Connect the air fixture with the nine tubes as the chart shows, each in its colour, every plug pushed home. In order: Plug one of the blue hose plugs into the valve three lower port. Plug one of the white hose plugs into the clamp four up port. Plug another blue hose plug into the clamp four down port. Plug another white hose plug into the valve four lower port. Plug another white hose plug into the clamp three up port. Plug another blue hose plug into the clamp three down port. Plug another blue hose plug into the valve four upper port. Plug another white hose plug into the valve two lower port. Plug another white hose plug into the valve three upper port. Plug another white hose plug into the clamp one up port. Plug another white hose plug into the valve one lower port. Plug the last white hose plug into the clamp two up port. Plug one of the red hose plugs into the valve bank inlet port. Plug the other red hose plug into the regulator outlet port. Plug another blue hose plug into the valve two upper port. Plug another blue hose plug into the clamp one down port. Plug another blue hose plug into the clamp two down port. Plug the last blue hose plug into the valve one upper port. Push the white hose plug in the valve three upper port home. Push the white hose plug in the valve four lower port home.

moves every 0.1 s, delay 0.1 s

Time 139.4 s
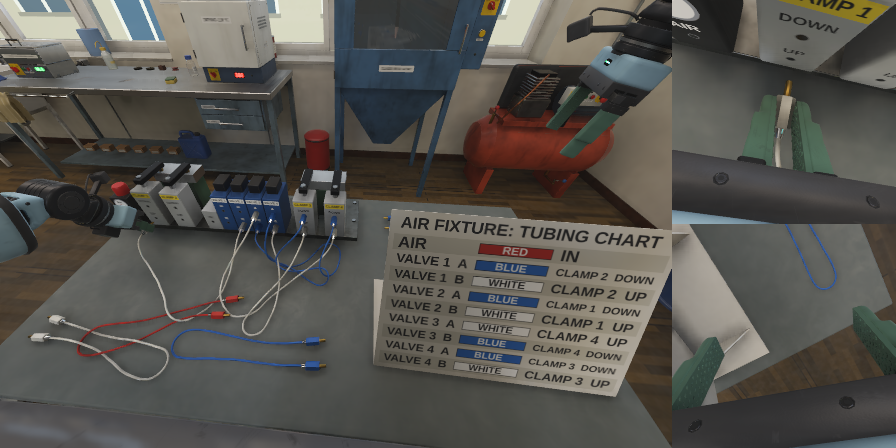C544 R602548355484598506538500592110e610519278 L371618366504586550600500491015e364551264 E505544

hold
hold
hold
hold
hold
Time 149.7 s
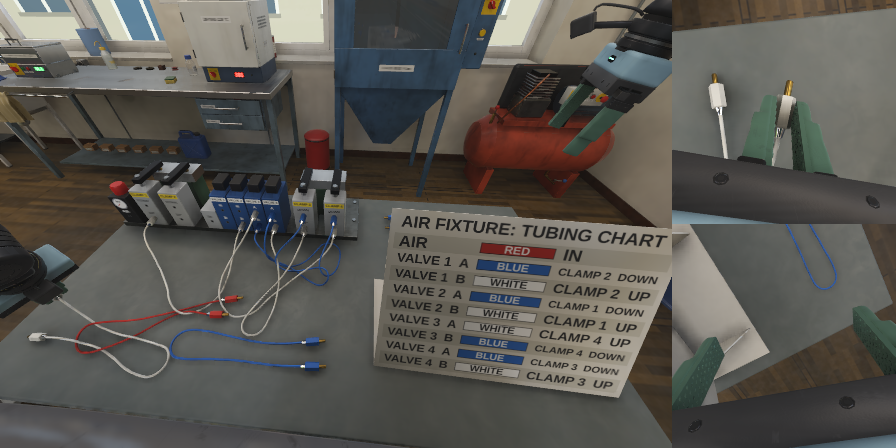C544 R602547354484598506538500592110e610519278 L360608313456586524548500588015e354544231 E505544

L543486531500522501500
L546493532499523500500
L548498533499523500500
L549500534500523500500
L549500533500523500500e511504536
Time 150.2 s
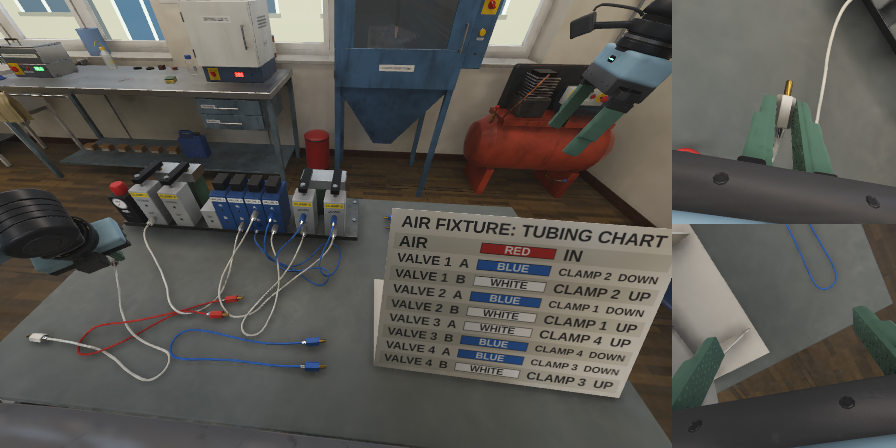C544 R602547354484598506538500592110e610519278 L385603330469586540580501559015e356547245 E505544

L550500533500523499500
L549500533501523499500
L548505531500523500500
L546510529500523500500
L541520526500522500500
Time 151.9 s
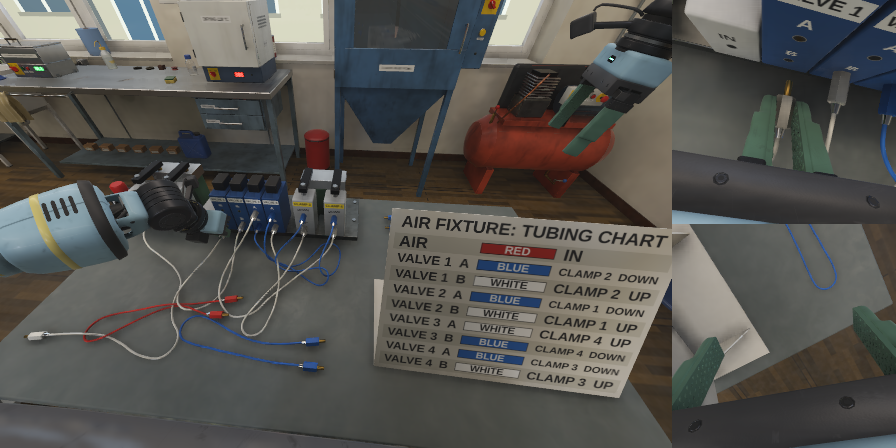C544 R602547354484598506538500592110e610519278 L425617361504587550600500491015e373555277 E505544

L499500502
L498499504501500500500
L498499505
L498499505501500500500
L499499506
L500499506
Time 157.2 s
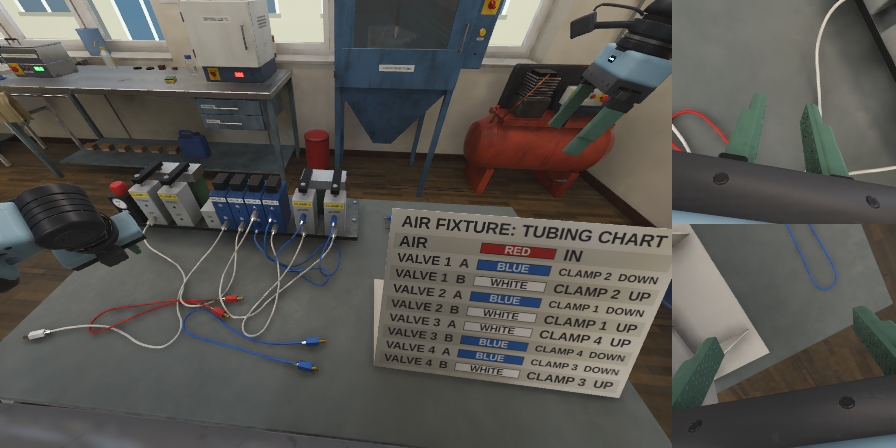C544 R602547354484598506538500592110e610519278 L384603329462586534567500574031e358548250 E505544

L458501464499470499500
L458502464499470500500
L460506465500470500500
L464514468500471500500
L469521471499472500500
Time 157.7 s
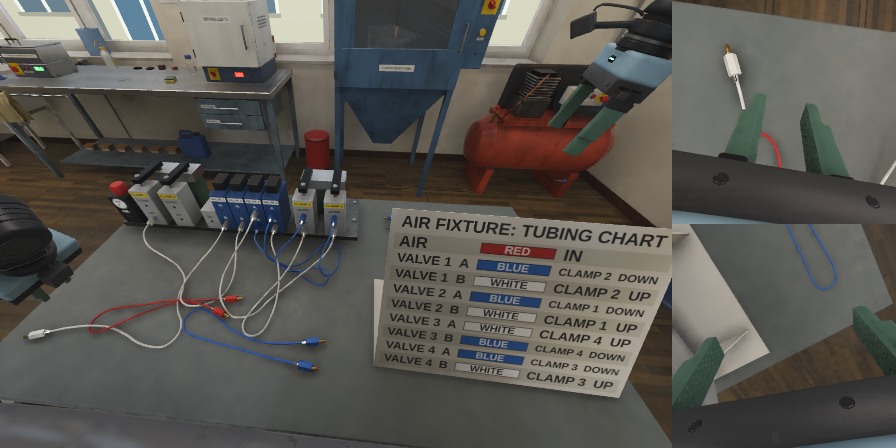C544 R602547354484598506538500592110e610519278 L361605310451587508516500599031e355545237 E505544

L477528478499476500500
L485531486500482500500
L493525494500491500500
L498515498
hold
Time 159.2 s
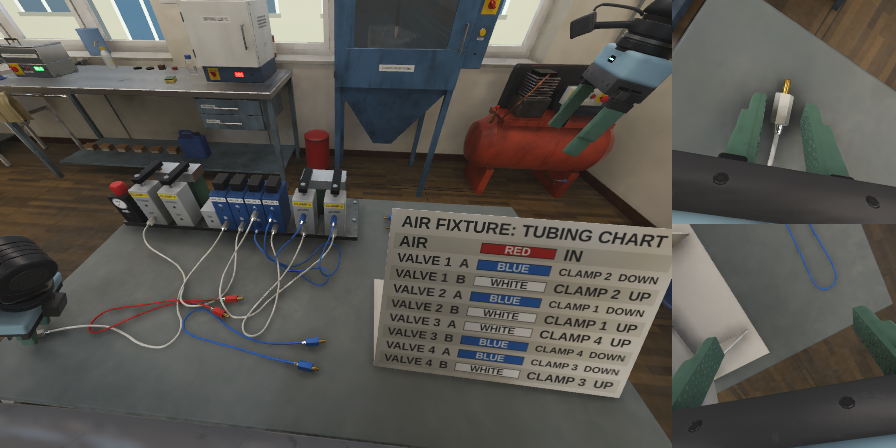C544 R602547354484598506538500592110e610519278 L349624298452587487474500597031e355547238 E505544

hold
hold
L500500500500500500469
hold
hold
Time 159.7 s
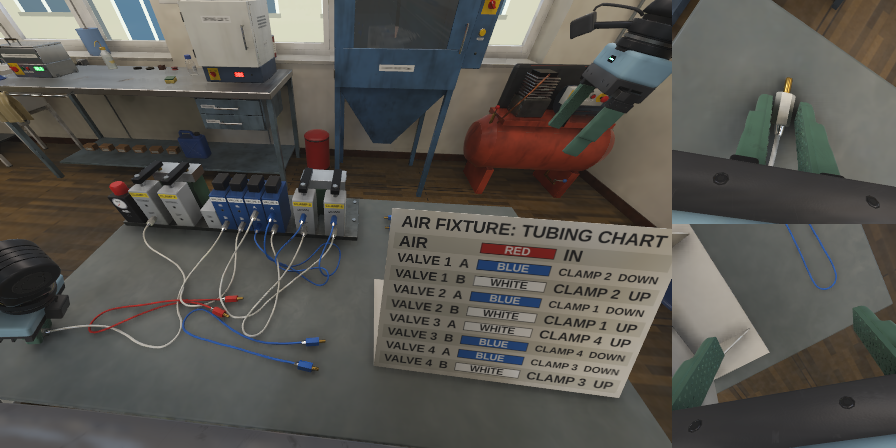C544 R602547354484598506538500592110e610519278 L349626298452587487474500597016e355547238 E505544

hold
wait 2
L500493500
L501484502500502500500
L505473509500511500500
L510465517500520500500
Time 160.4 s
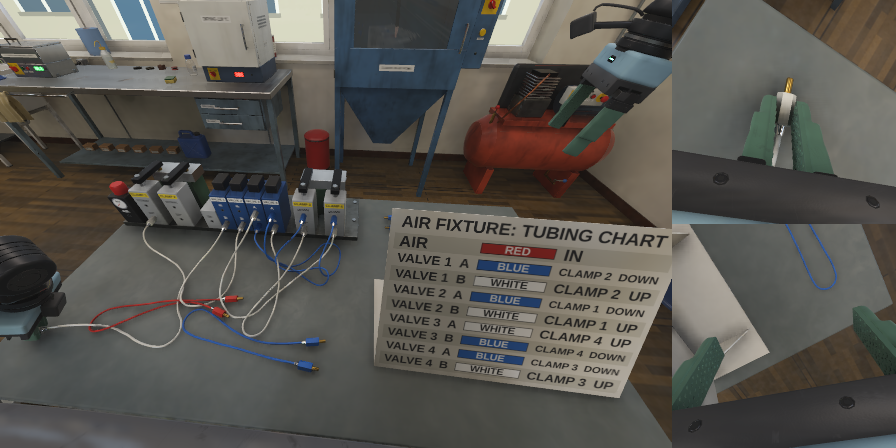C544 R602547354484598506538500592110e610519278 L349622299452587488475499597015e355546237 E505544

L514465524499526500500
L516470528499530501500
L520477533500531501500
L523484536500531500500
L525491538500531500500
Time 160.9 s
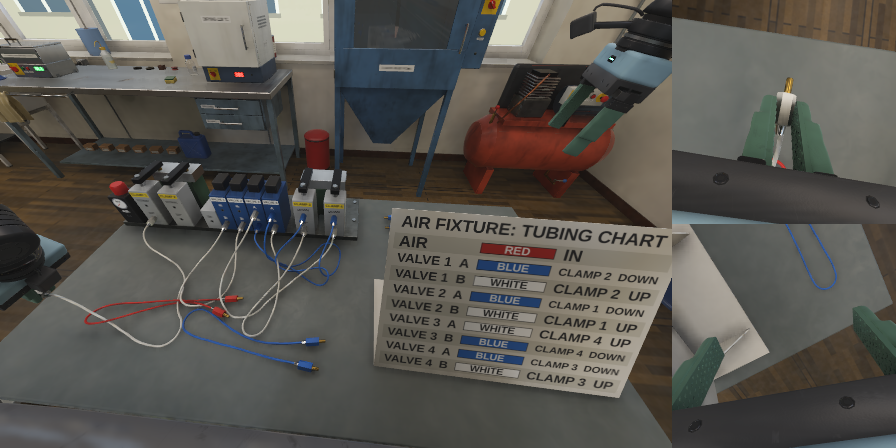C544 R602547354484598506538500592110e610519278 L357606312451586512524500597015e354544236 E505544

L527496540501531500500
L528498541500531500500
L529499541500531500500
L529501541500531500500
L528503539500531500500
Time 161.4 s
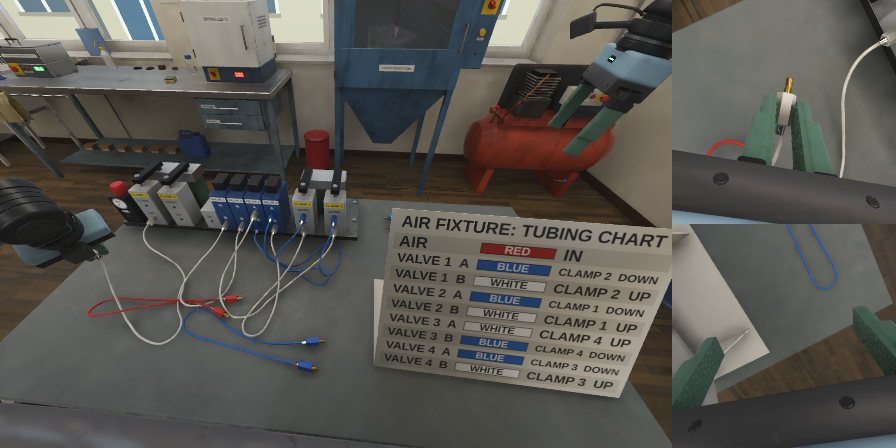C544 R602547354484598506538500592110e610519278 L372603334467587537575500567015e356548246 E505544

L528506537501531500500e507503521
L527511535501531500500e507504519
L524518531500530500500
L520527526500528500500
L514525522500521500500
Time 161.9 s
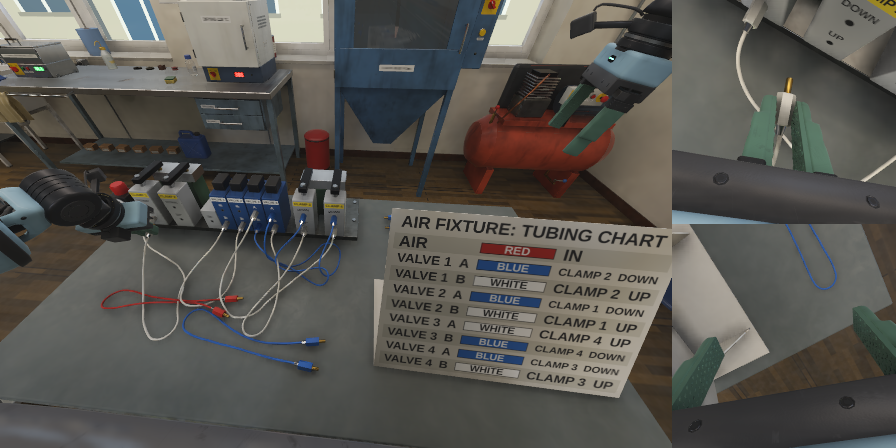C544 R602547354484598506538500592110e610519278 L387608354493587549599500514015e361552258 E505544

L508519519500513500500
L504512514500506500500
L502506509
hold
L500500501
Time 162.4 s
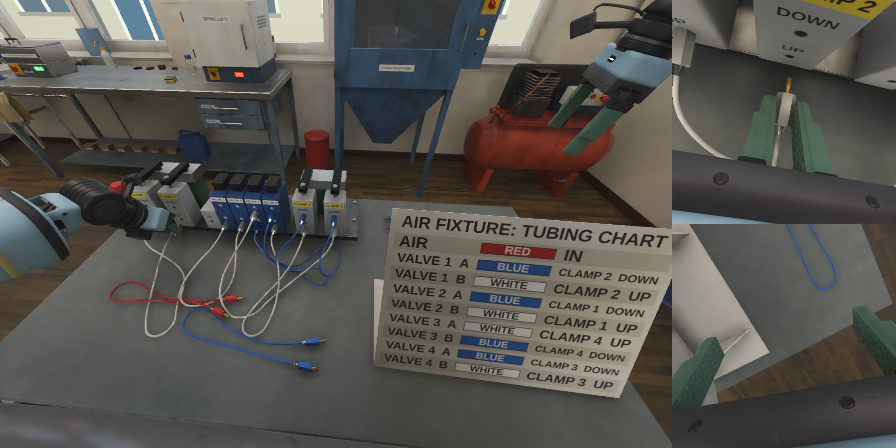C544 R602547354484598506538500592110e610519278 L392617364504587549600500491015e365556265 E505544

hold
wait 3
L499500500
L499500499
hold
hold
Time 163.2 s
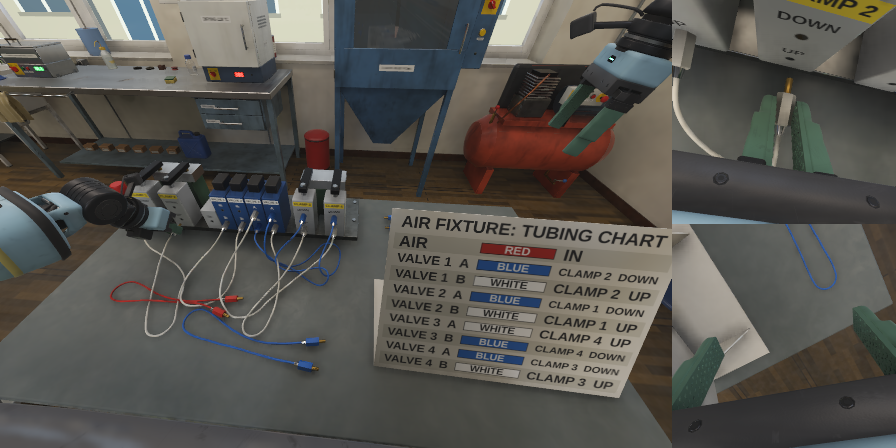C544 R602547354484598506538500592110e610519278 L391617364504587549600500492015e365556265 E505544

hold
L499500502
L499499504501501500500
L499498505
L498498505501501500500
L499498505
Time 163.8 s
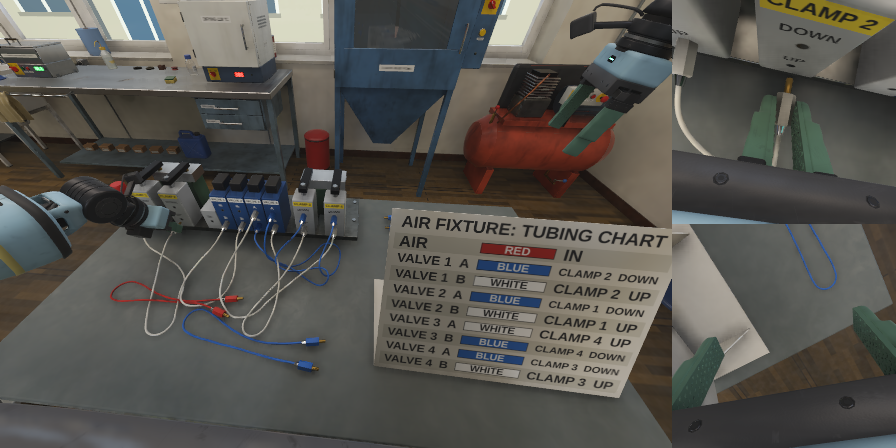C544 R602547354484598506538500592110e610519278 L391617365505586550600500490015e365557266 E505544

L500499505501500500500
L500500506
L500500506
L501500506
L501500506
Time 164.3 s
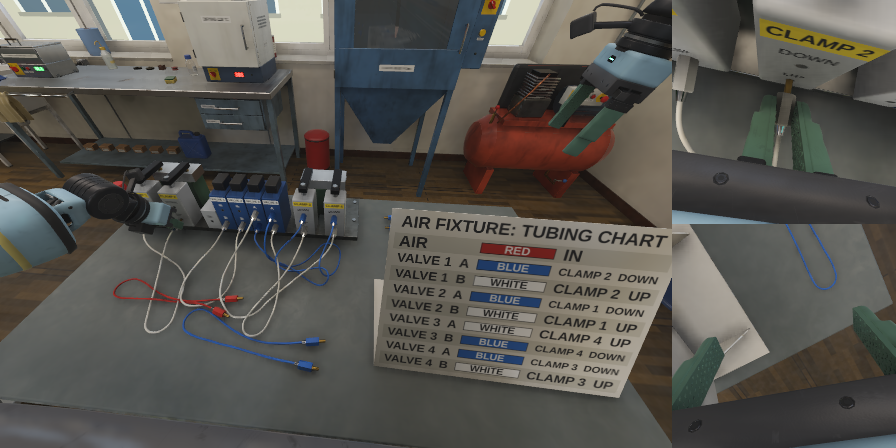C544 R602547354484598506538500592110e610519278 L391616368505586551600500490015e366557268 E505544

L500501507
L500501508
L501501508
L501501509
L501501511
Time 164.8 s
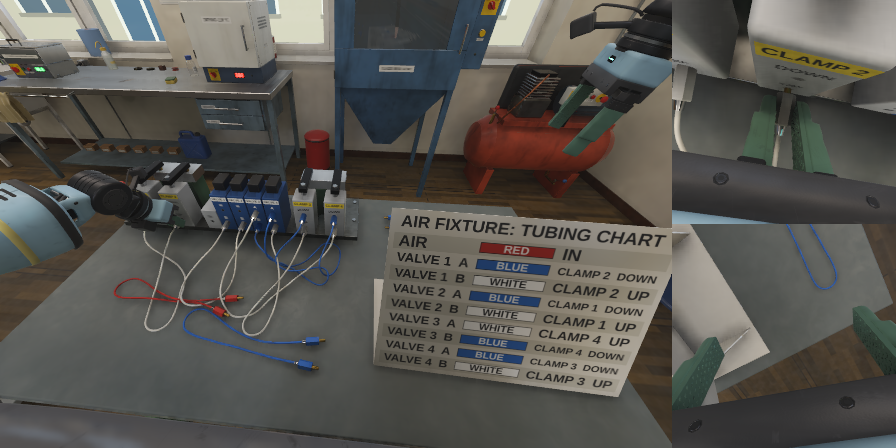C544 R602546354484598506538500592110e610519278 L391616370505586550600500490015e368558270 E505544

L501501513
L501501512
L500501502501500500500
hold
hold
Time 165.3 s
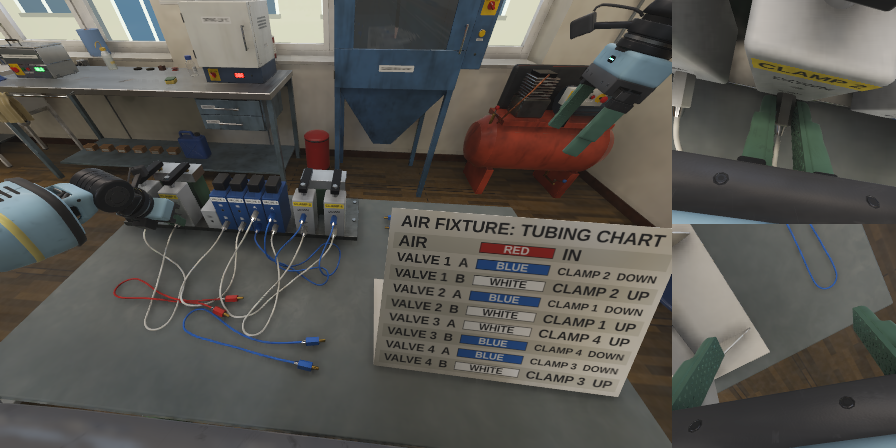C544 R602547354484598506538500592110e610519278 L391616371505587550600500490015e369558271 E505544

hold
hold
hold
L500501500502500499500
L500501498
hold
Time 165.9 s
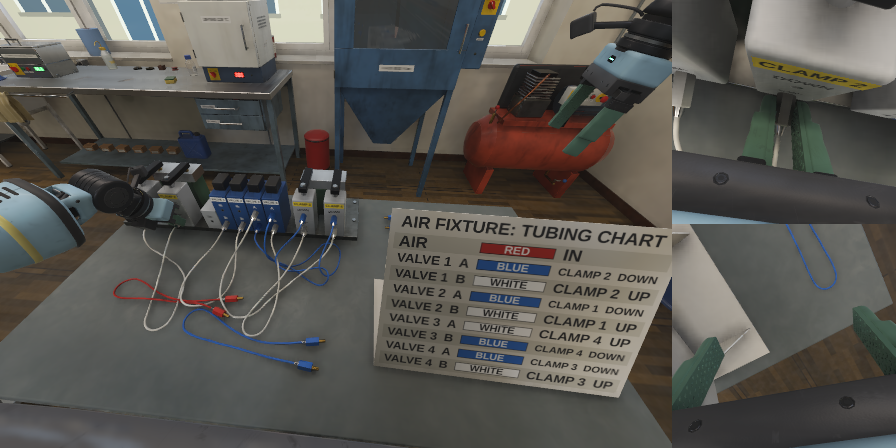C544 R602547354484598506538500592110e610519278 L391616371505587550600500490015e368558270 E505544

hold
hold
L500501499500500500512
hold
hold
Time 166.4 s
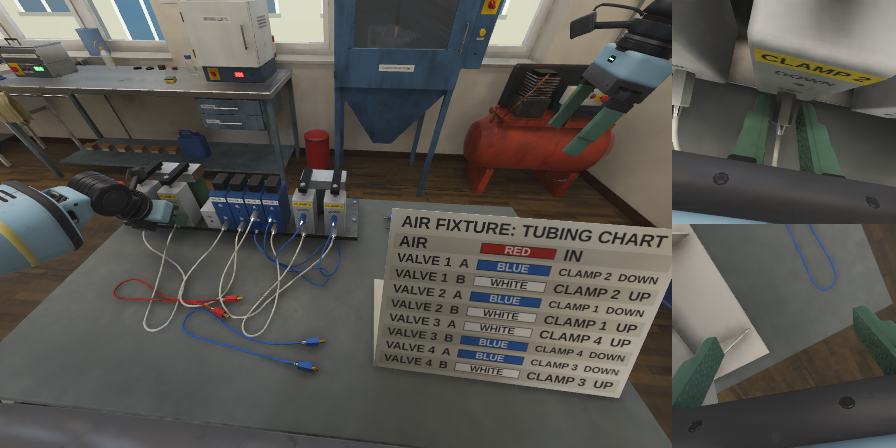C544 R602547354484598506538500592110e610519278 L391617371505586552600500490027e368558269 E505544

L500498500
L500493497
L499487492
L498477486
L500471480499501500480
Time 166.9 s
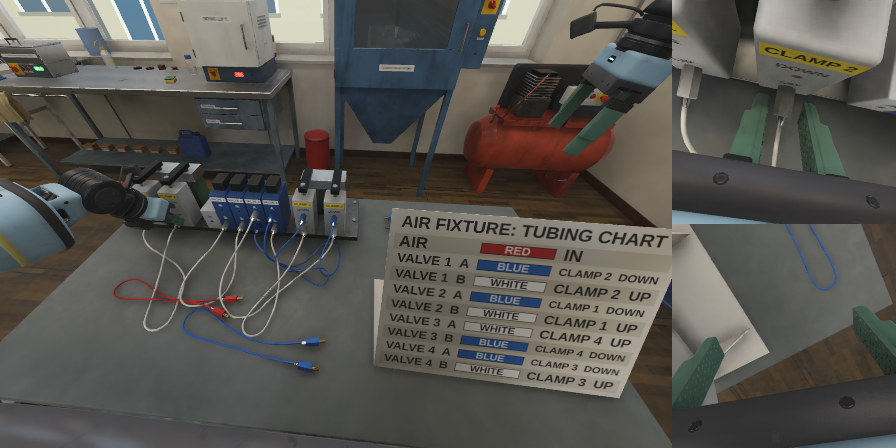C544 R602547354484598506538500592110e610519278 L391613368505586552600500490027e366557267 E505544

L511476476499509500500
L524485473500517500500
L535493470500523501500
L541498467499528501500
L544500466499530500500
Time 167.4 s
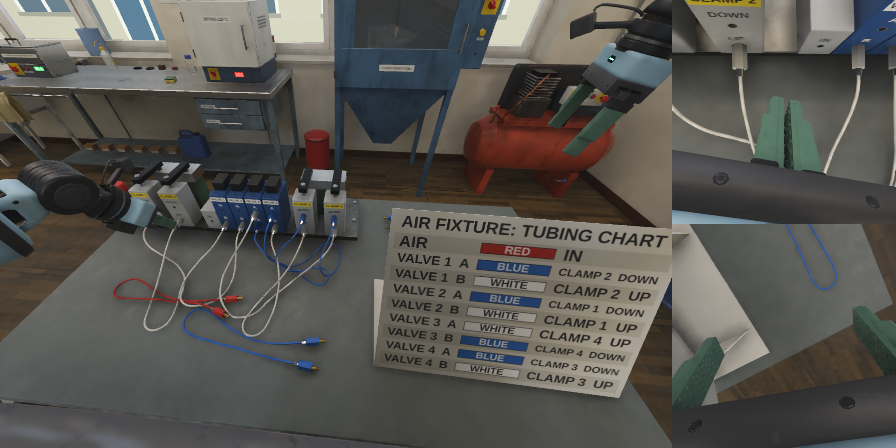C544 R602547354484598506538500592110e610519278 L402603353518586548593501463003e361552258 E505544

L544501466499530500500
L544501466499530500500
L543501466499530500500
L542503466499530500500e501499504
L541506466499529500500
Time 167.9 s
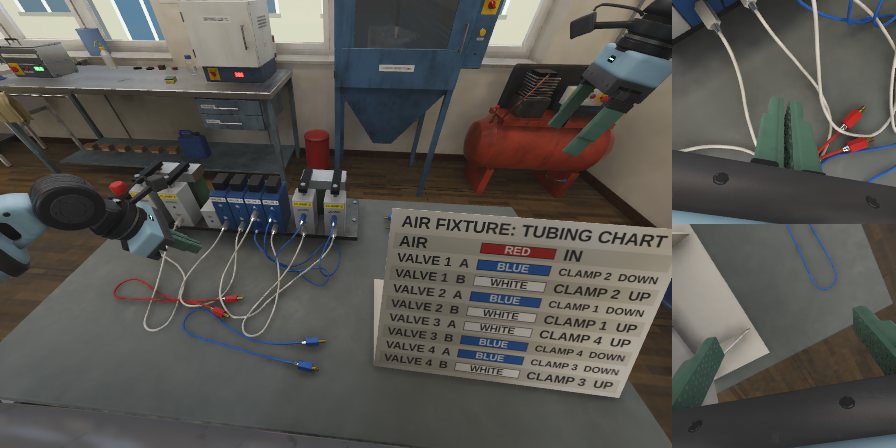C544 R602547354484598506538500592110e610519278 L426603335540587530559500419003e360552255 E505544

L537512468500529500500
L533520471499529500500
L524527479499524500500
L515531487500517500500
L507524493500509500500
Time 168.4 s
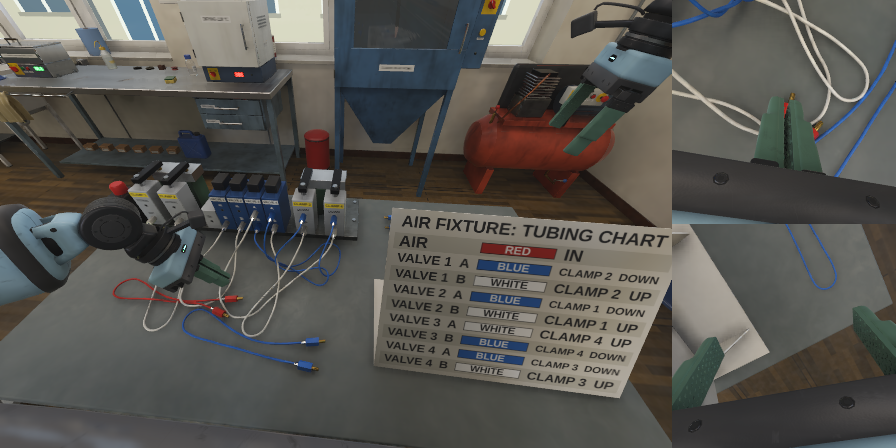C544 R602546354484598506538500592110e610519278 L443613320549587506513500401003e362555261 E505544

L502514498
L500506500
hold
hold
L498503499
L496506499500501500520
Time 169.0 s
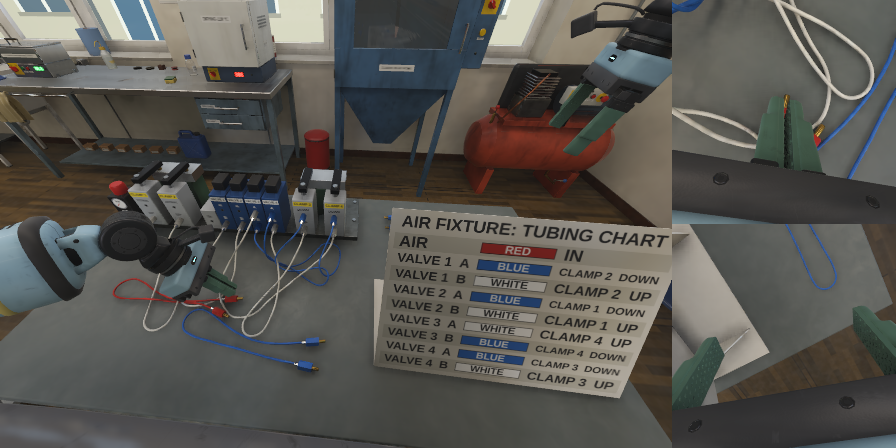C544 R602546354484598506538500592110e610519278 L444619318550587504508500400003e364558262 E505544

L495507499
L496506499500501499500
L498504499
L499503500
L500506500
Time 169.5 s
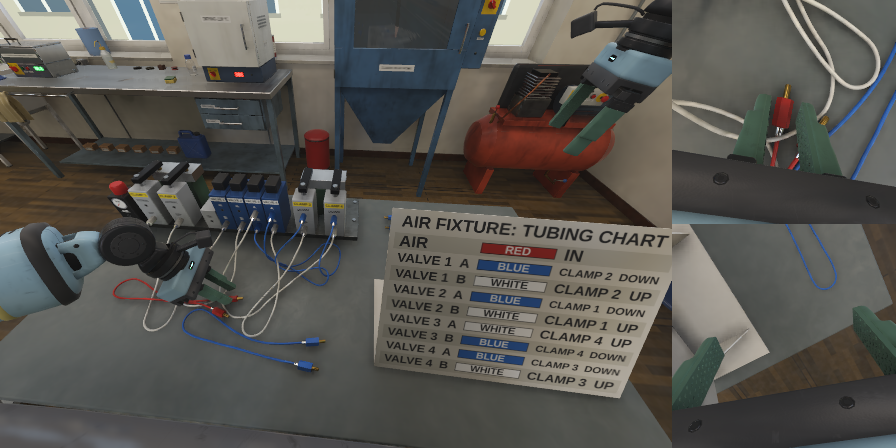C544 R602546354484598506538500592110e610519278 L442622318550586503506500400023e363559261 E505544

L500510500
L500510500
L500508500
L500505500
hold
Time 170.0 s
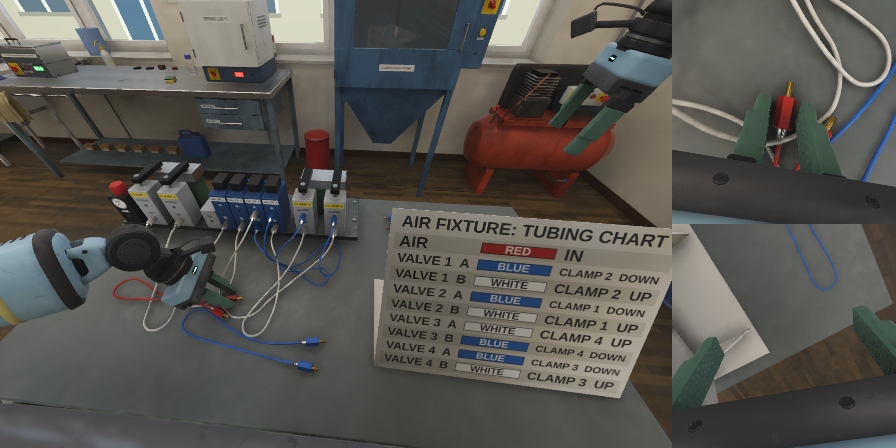C544 R602546354484598506538500592110e610519278 L442625318550586503506500400023e364560261 E505544

hold
L500502500500500501477
hold
hold
hold
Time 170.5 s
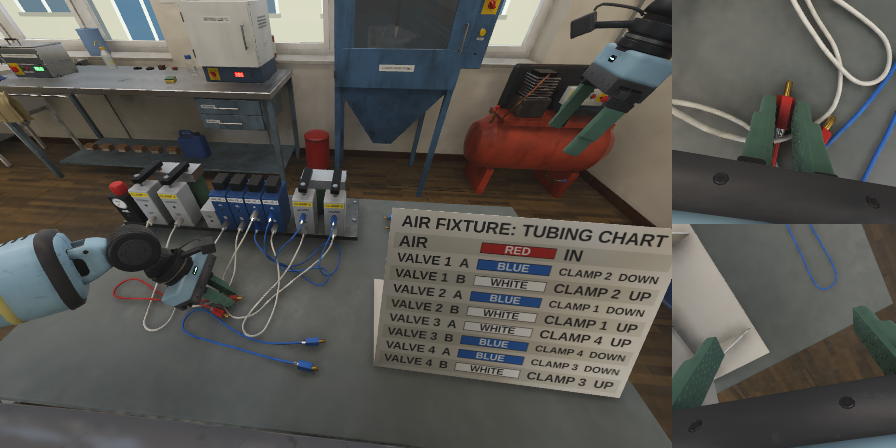C544 R602546354484598506538500592110e610519278 L442626318550587503506500400015e364560262 E505544

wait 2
L500495501
L499486502500498500500
L495474509500489500500
L490467516500480500500
L486465521500474500500
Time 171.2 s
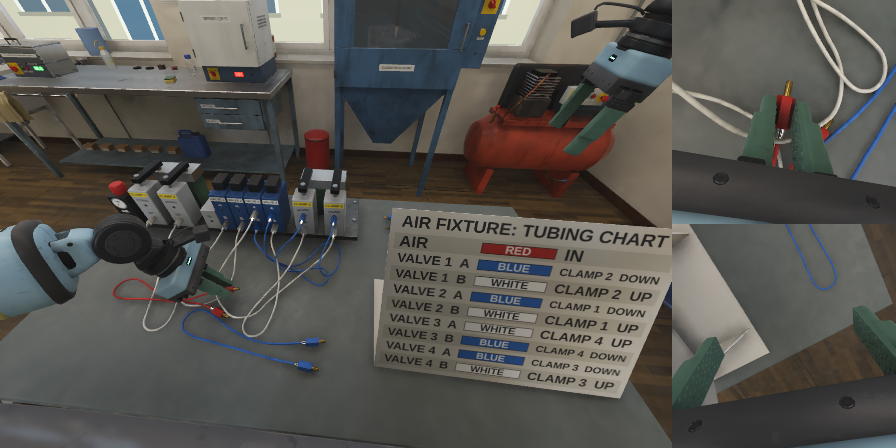C544 R602546354484598506538500592110e610519278 L440618321549587509518500402015e363558260 E505544

L483467525500471499500
L481474528500470499500e497488496
L478481531500469500500
L475489534500469500500
L474498536500469500500
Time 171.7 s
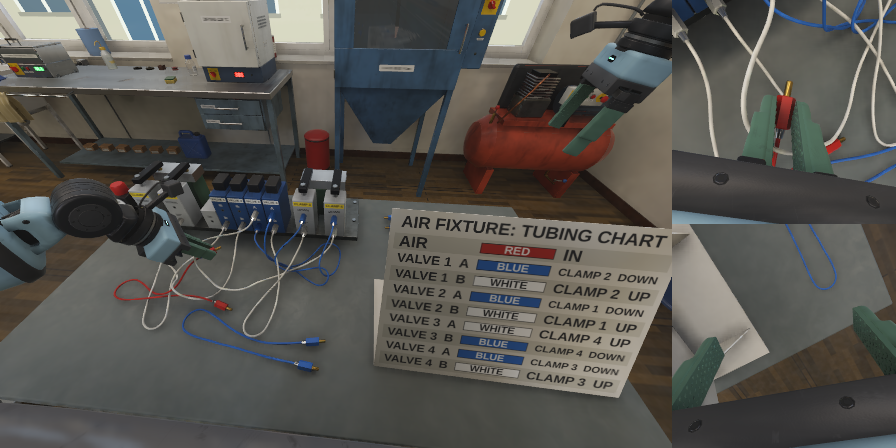C544 R602547354484598506538500592110e610519278 L430604336537587533567500426015e361552258 E505544

L474504535500469500500
L475511532500469500500
L477520528500470500500
L480527524500471501500
L484525521500478501500
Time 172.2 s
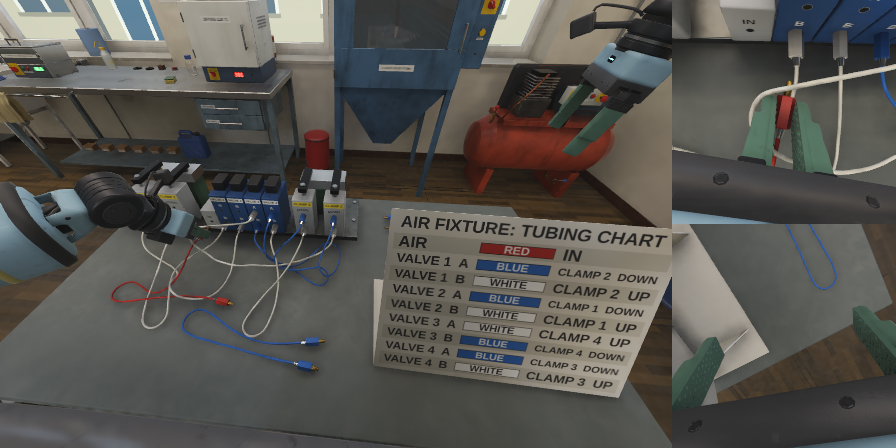C544 R602547354484598506538500592110e610519278 L417610353514587548597499474015e364555264 E505544

L488520519500486501500
L491513514
L492508509e504501506
L492505504499498501500e502498504
L491504501
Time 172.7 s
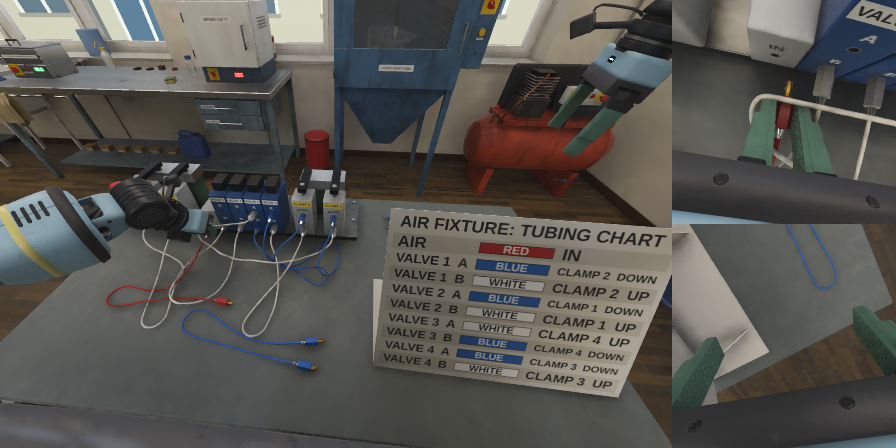C544 R602547354484598506538500592110e610519278 L416616362506586550599499490015e369560271 E505544

hold
hold
L492503500
L493503500
L494503500
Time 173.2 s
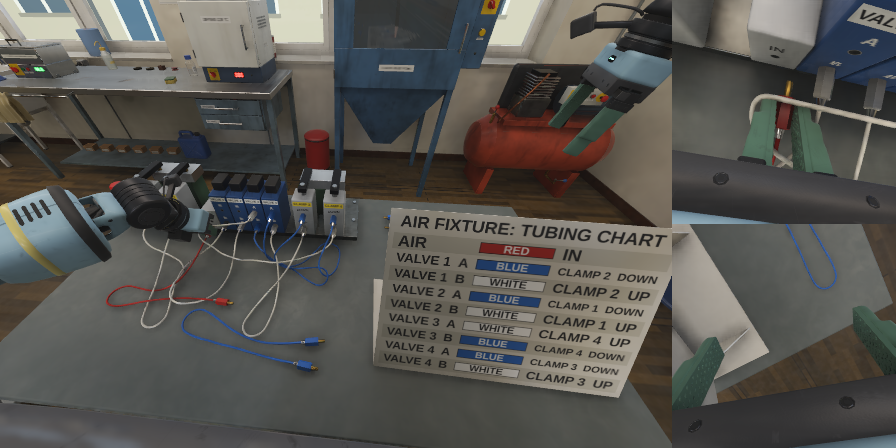C544 R602547354484598506538500592110e610519278 L416616362506587550599498490015e369559272 E505544

L494503499
L494503499
hold
hold
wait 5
L497502496500500501500
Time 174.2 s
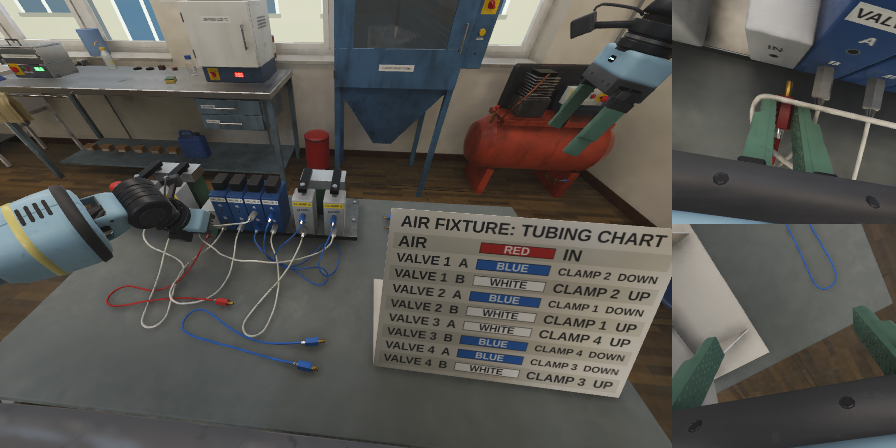C544 R602547354484598506538500592110e610519278 L417616361506587550600499491015e369559272 E505544

L501500492500501502500
L507497487499503502500
L513495483499505501500
L518494480500507500500
L520493479500507500500
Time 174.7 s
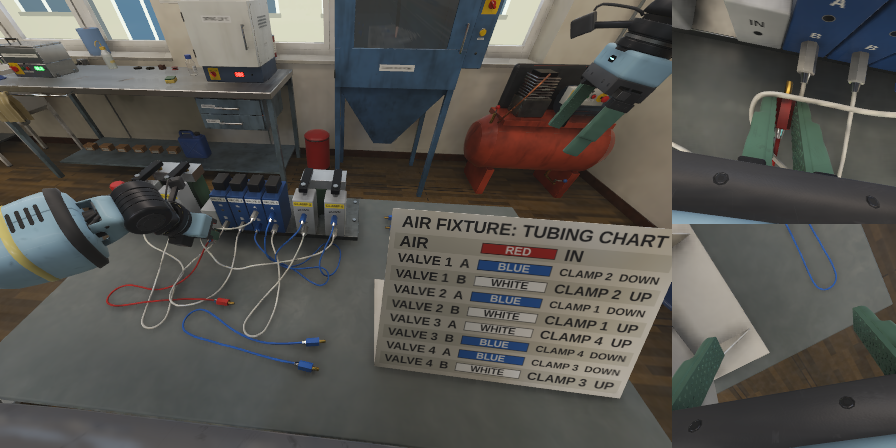C544 R602546354484598506538500592110e610519278 L421615355507587550599500485015e368559270 E505544

L521493480499508501500
L522493481499509501500
L524492481500509500500
L525492480500509500500
L525492480500510500500
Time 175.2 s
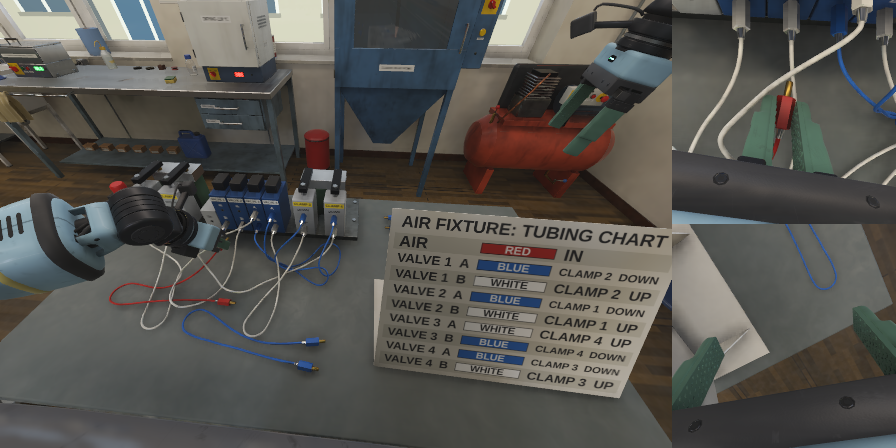C544 R602546354484598506538500592110e610519278 L433610344514587548595501470015e367558269 E505544

L525492481499510500500e501496503
L525492482499510500500e502496505
L523493483500509500500e503498505
L517496487500507500500
L510496492500505499500
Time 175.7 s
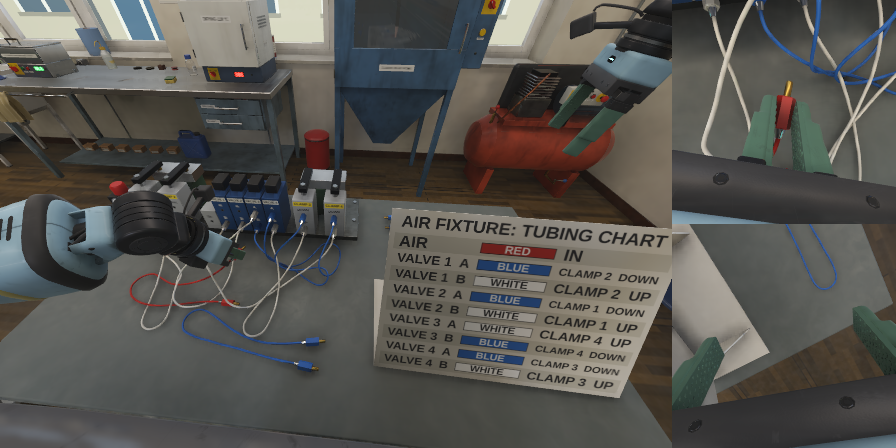C544 R602547354484598506538500592110e610519278 L446606334522587544589501453015e368557271 E505544

L505498496
hold
hold
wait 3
L501501500
hold
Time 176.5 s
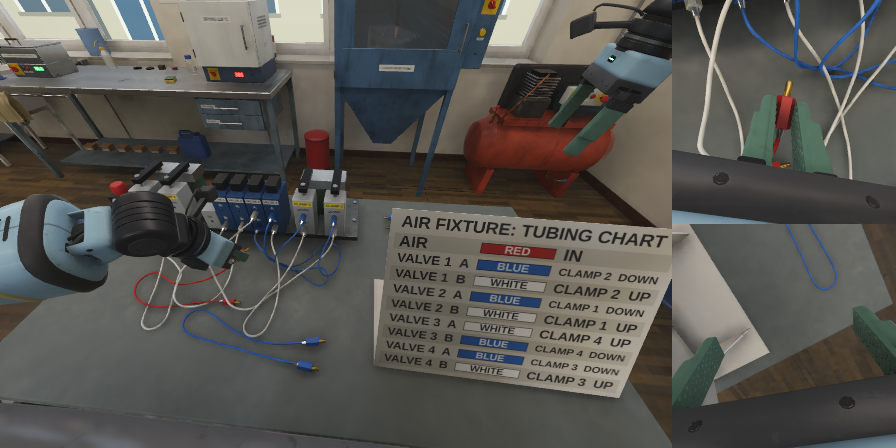C544 R602547354484598506538500592110e610519278 L448606333524587543587501451015e368557271 E505544

L500500500
hold
hold
L499493499498499501500
L498485498496498502500
L497474497493497504500
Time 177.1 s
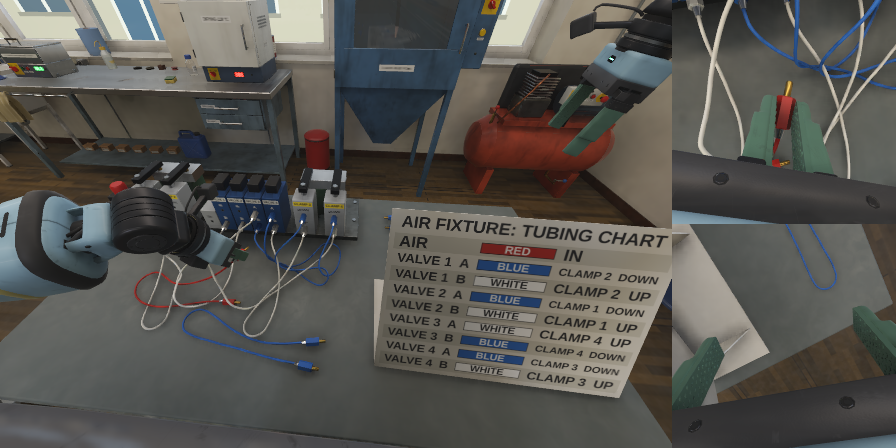C544 R602547354484598506538500592110e610519278 L448604333523588542588500452015e369556271 E505544

L495466496491496505500
L489466496490494504500
L482471498492492503500
L472479501495490502500
L463487503497488501500
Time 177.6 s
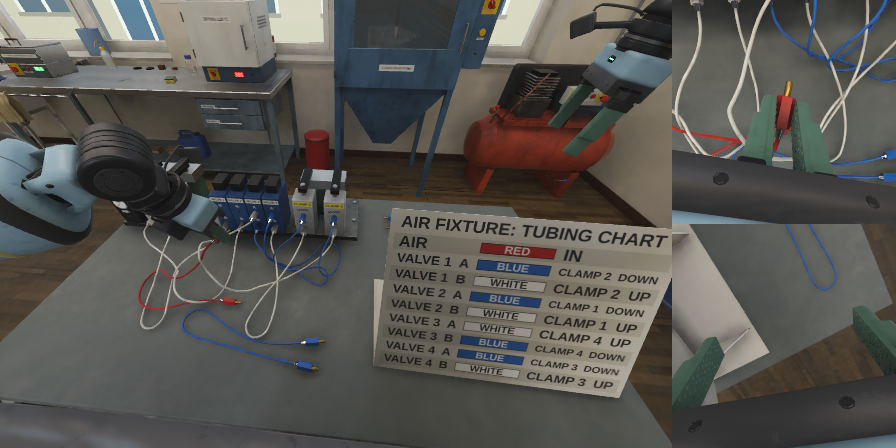C544 R602547354484598506538500592110e610519278 L442587331513594531592500462015e371550275 E505544

L457492505498486501500
L454496506499486501500e486493478
L459502509501488500500
L466508512503490500500
L475516517504492500500
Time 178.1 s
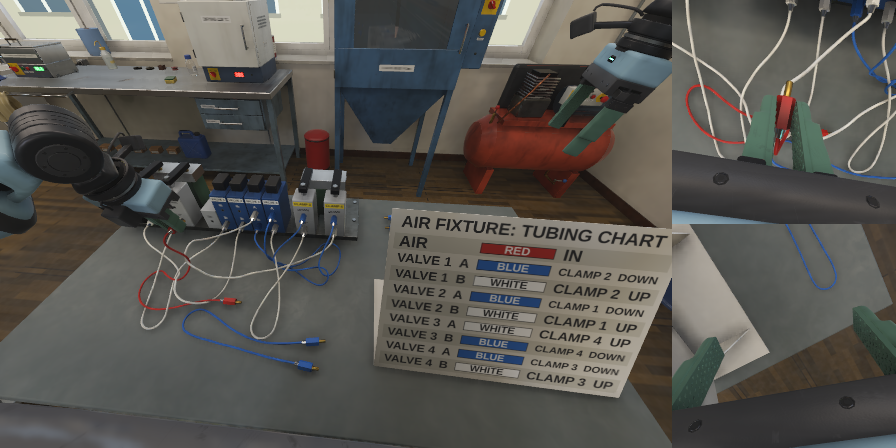C544 R602547354484598506538500592110e610519278 L421585335506595531599500483015e364547265 E505544

L484522521505495500500
L492528524507497500500
L498532526508499499500
L500534527508500499500
L501533526508501499500
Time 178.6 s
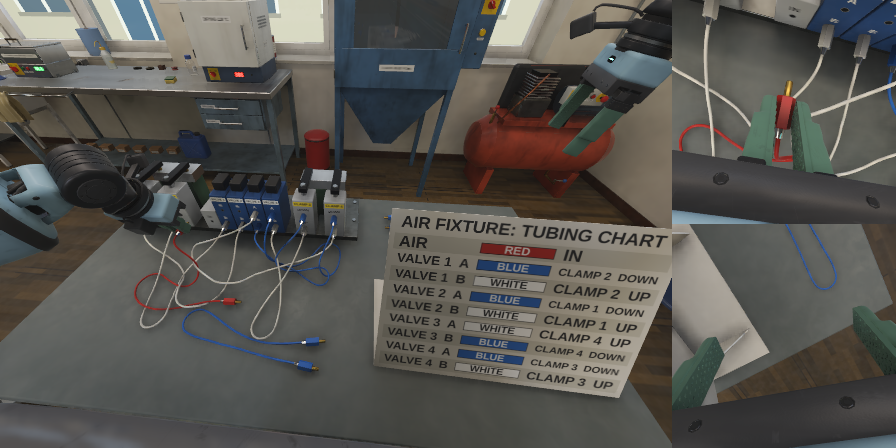C544 R602547354484598506538500592110e610519278 L413600348503591542600500492015e363551264 E505544

L502529524507501500500
L503525521505500500500e508507512
L504521518e508506512
L504516516
L503512511
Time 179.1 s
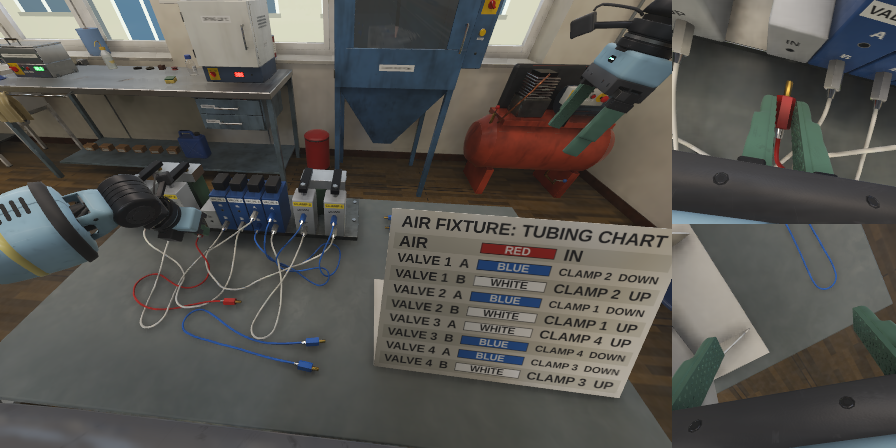C544 R602547354484598506538500592110e610519278 L414614359504587549600500492015e367557269 E505544

L501507506
L501504502
hold
L500500500
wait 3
L499499502
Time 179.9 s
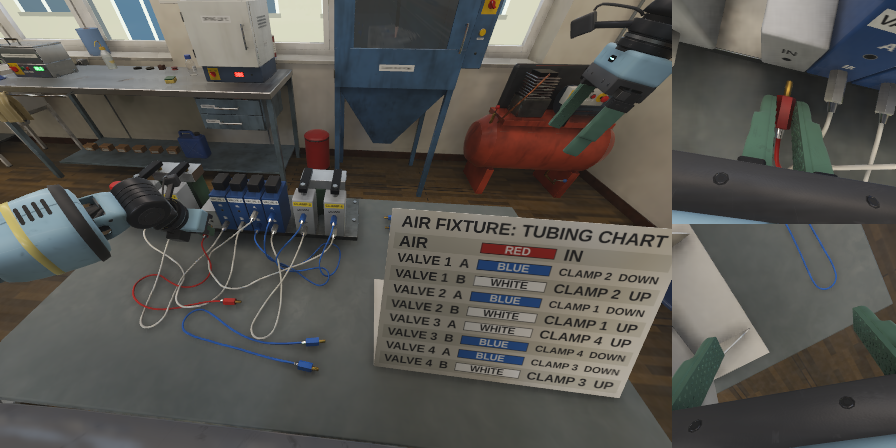C544 R602546354484598506538500592110e610519278 L414617362504587550600500492015e369559272 E505544

L498499504
L498499504
L498499504
L498499505
L498499505
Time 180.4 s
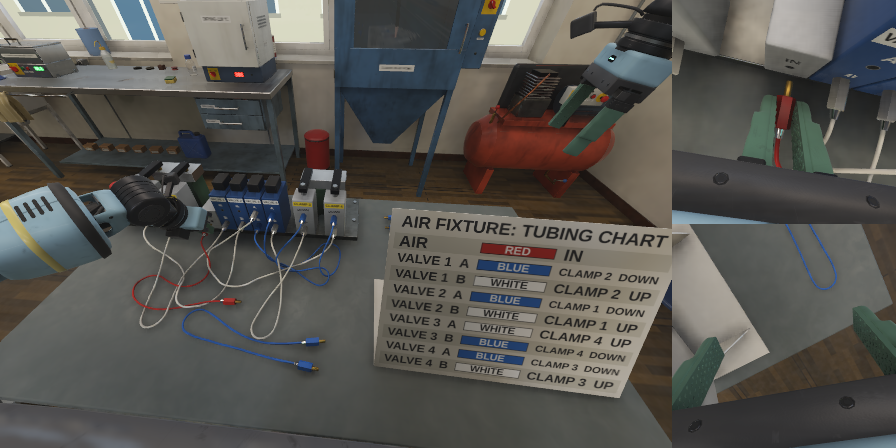C544 R602546354484598506538500592110e610519278 L413617363504587550600500492015e370559272 E505544

L499499505
L500500505
L501500505
L501500505
L500500506
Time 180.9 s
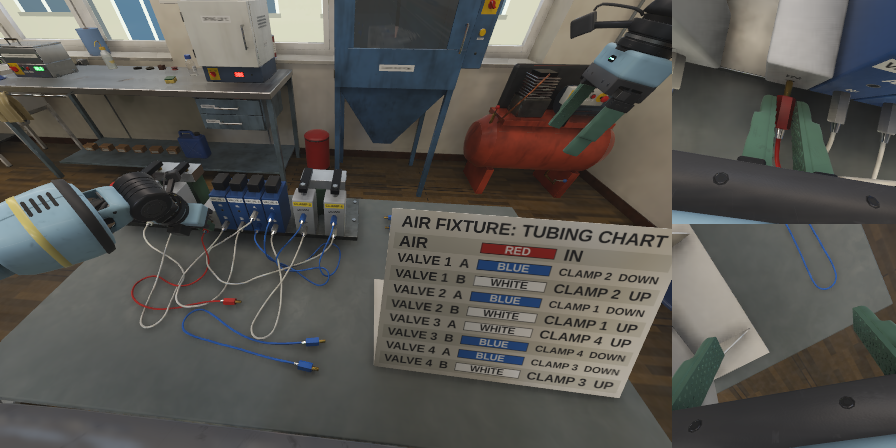C544 R602546354484598506538500592110e610519278 L413616366504587550600500492015e371559274 E505544

L500500506
L500500507
L501500508
L501500508
L501500510
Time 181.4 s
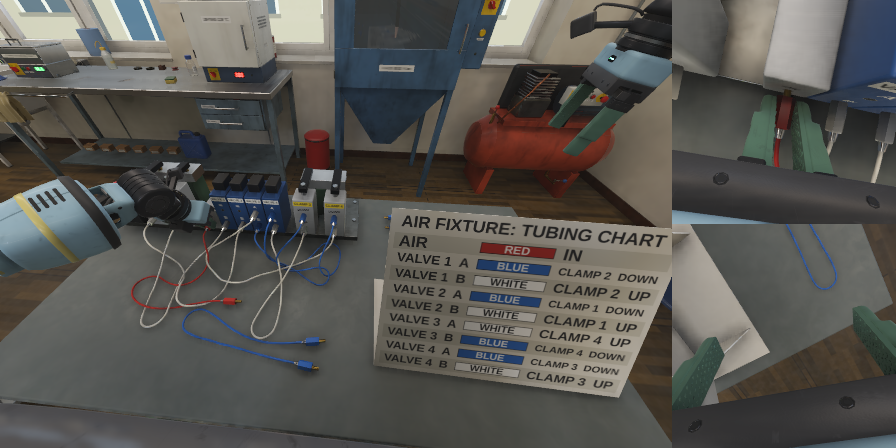C544 R602546354484598506538500592110e610519278 L413616368504587549600500492015e373559276 E505544

L501500511
L501500513
L501500511
L501500513
L501500515
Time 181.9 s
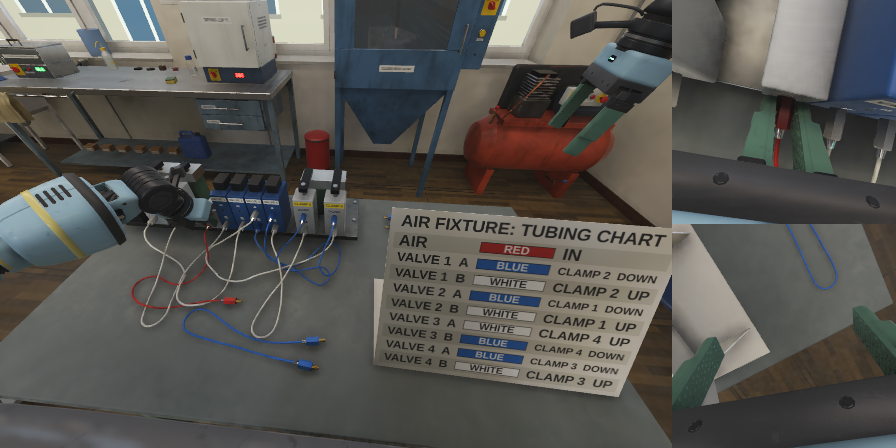C544 R602546354484598507538500592110e610519279 L413616370504588548600500491015e374560278 E505544

L500501503501500500500
hold
L501501503502500500500
hold
hold
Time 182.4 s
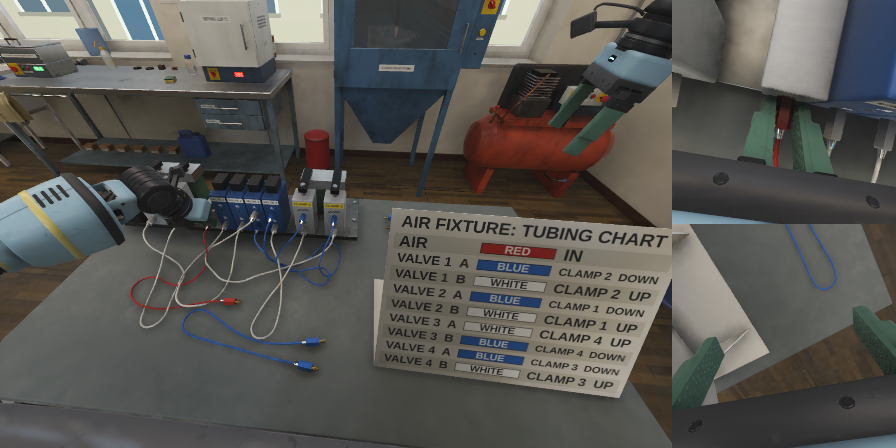C544 R602546354484598506538500592110e610519278 L413616370503588548600501492015e374560277 E505544

hold
L500500501502500499500
L500500499
hold
hold
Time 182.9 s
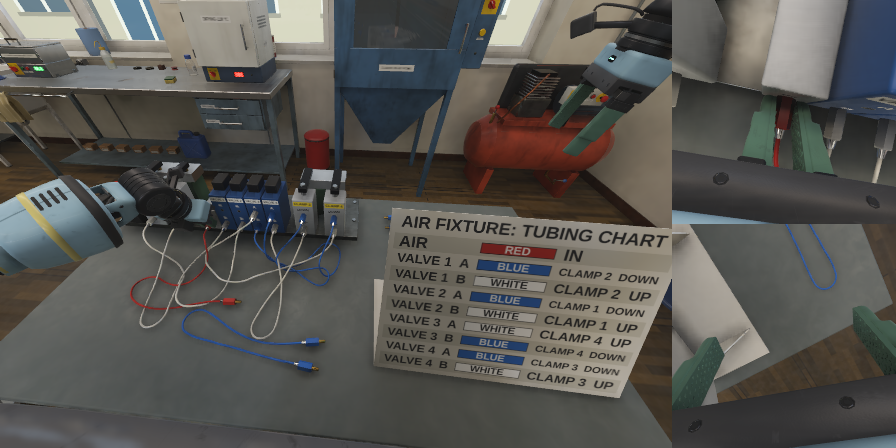C544 R602547354484598506538500592110e610519278 L413616369504587549600500492015e373560276 E505544

hold
L500499499500500500512
hold
hold
L500500500
hold
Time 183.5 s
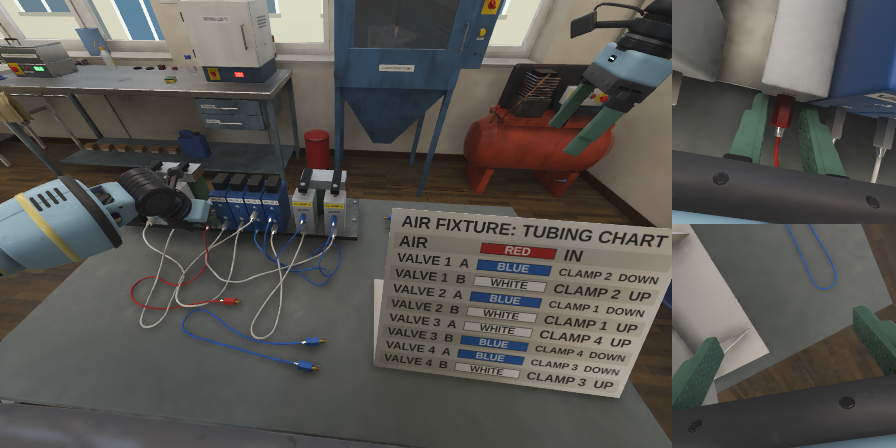C544 R602546354484598506538500592110e610519278 L413616369504587550600500492027e373560276 E505544

hold
L500497498
L499491494
L499481489501501500500
L500472483500502500500
L504472477500506500480
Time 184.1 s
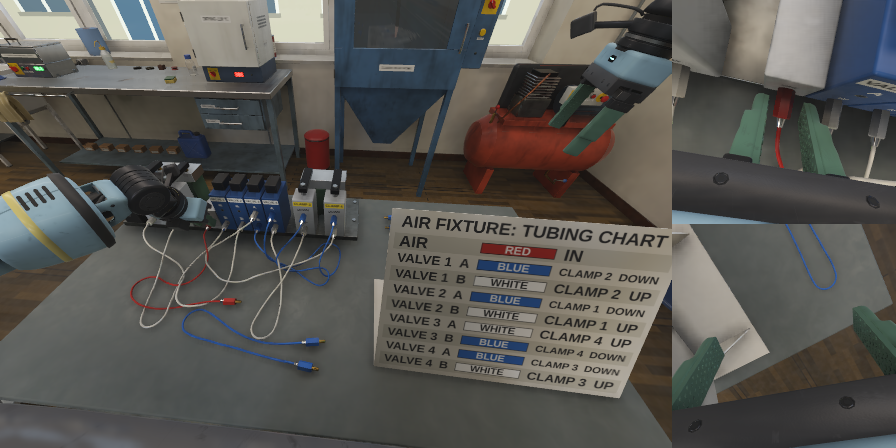C544 R602547354484598506538500592110e610519278 L413613367504587550600500491027e371558274 E505544

L511481473500514500500
L518490470500522500500
L522496468500528500500
L525500466500531500500
L526501466499531500500
